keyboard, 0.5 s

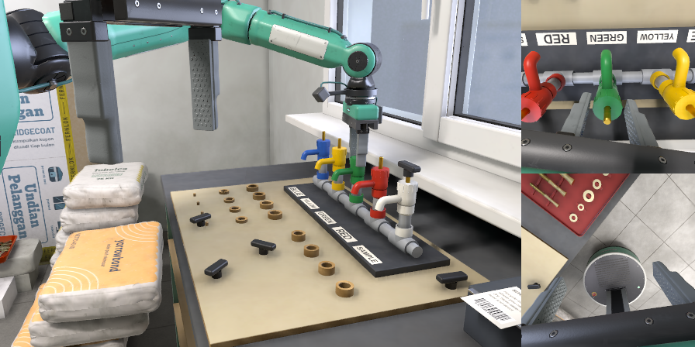R -74 59 327, 0 100 0, -41 0 -91, 110. L 208 246 947, 0 100 0, -7 0 100, 43. Base. Camera 403, 0 28 96, 100 2 0

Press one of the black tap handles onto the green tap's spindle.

L> a14 r41 s12 q3
